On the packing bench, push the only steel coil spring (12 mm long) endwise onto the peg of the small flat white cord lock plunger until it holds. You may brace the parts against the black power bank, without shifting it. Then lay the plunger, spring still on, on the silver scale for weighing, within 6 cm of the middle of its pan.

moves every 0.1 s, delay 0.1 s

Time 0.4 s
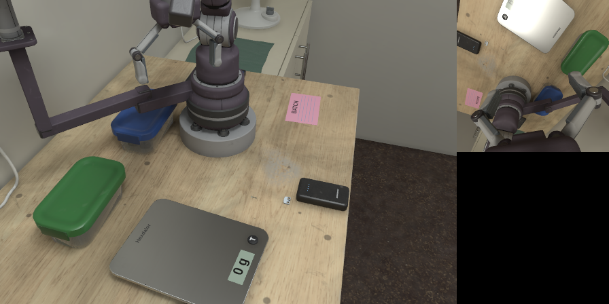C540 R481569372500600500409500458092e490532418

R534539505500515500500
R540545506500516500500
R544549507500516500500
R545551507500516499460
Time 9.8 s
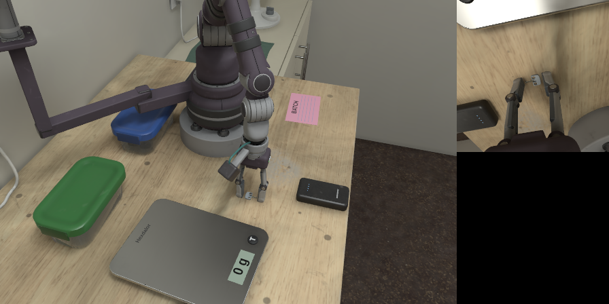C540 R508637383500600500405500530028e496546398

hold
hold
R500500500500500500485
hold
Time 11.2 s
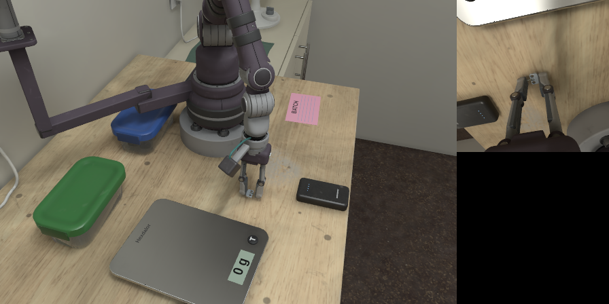C540 R508634383500600500405500530017e496544399

R469483467
R459490457
R453496452
R451499451
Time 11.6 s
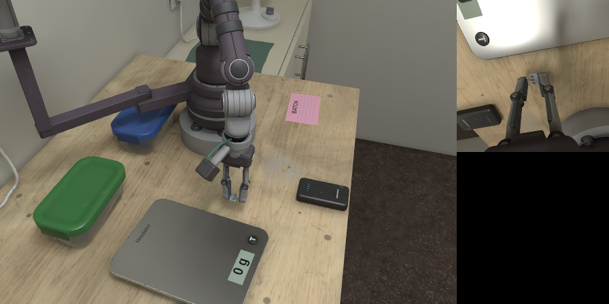C540 R499628373500600501405500530017e492542401

R454500454
R458501458
R465502464
R472505471
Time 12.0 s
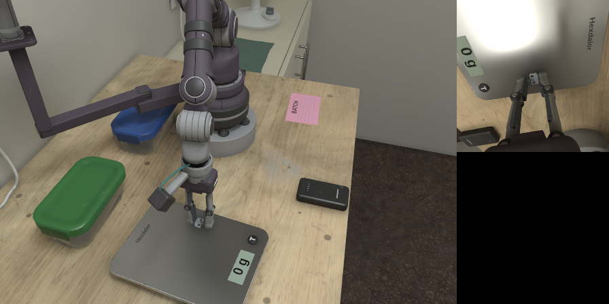C540 R484628359500600501405500530017e487548395

R481509480
R489512488
R495511494
hold
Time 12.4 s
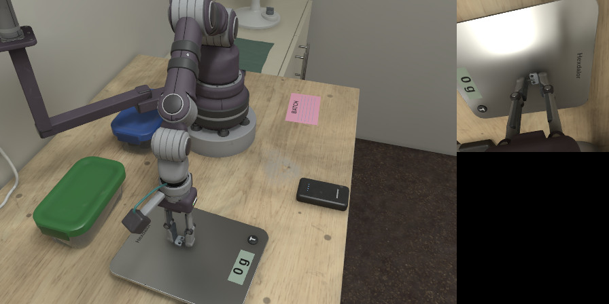C540 R478631353500600500405500530017e484555391

R500504499
hold
hold
hold
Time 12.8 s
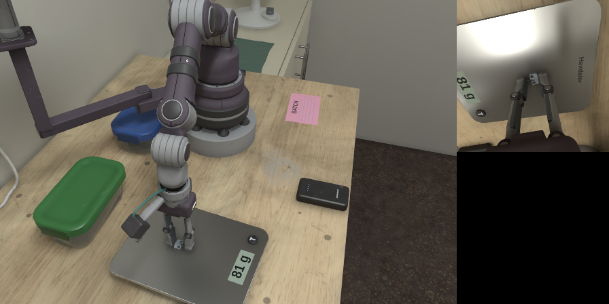C540 R478632352500600500405500530017e484557391

hold
R500500500500500500510
R500500500500500500508
hold
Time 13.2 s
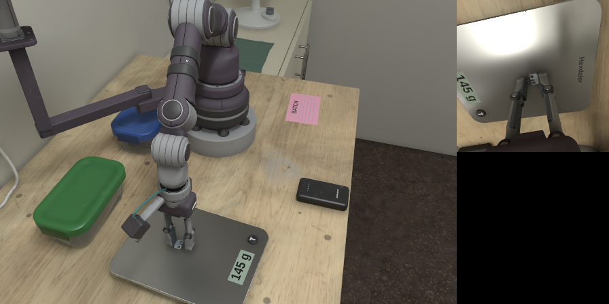C540 R478632352500600500405500530017e484557391

hold
hold
hold
R500495500
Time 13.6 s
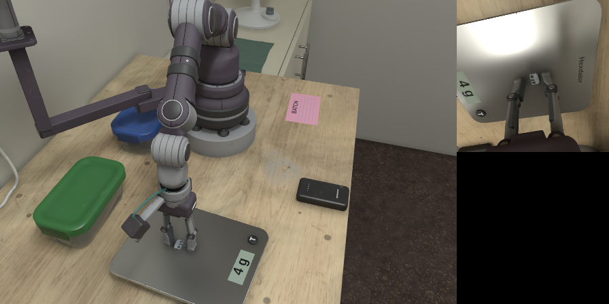C540 R478632352500600500405500530025e484557391

R500487500
R500475500
R500463501
R500457500
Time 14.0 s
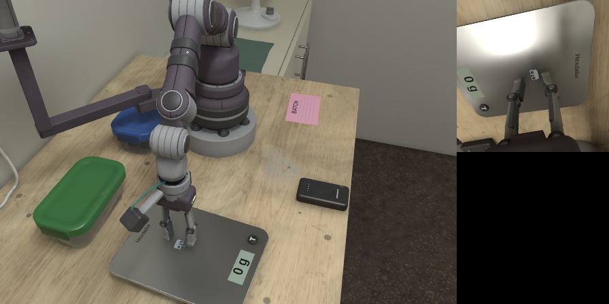C540 R478627352500600500405500530025e484555391

R500458501
R500467500
R500479500
hold
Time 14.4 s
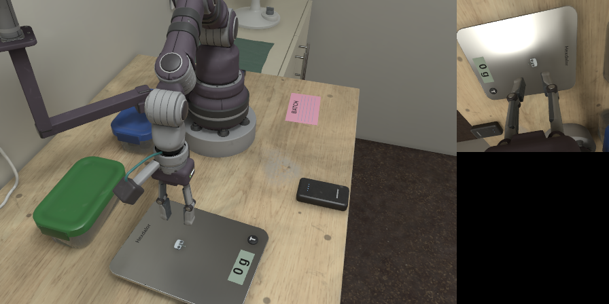C540 R478615352500600500405500530025e485549395

hold
hold
hold
hold
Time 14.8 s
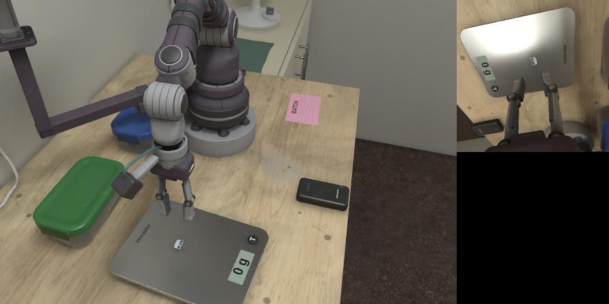C540 R478613352500600500405500530025e485548396

hold
hold
hold
hold
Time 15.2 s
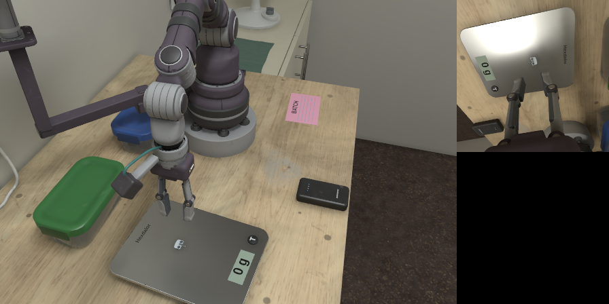C540 R478613352500600500405500530025e485548396

hold
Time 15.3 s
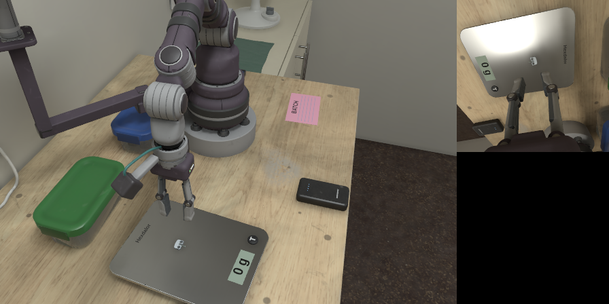C540 R478613352500600500405500530025e485548396

hold
hold
hold
hold
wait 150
done
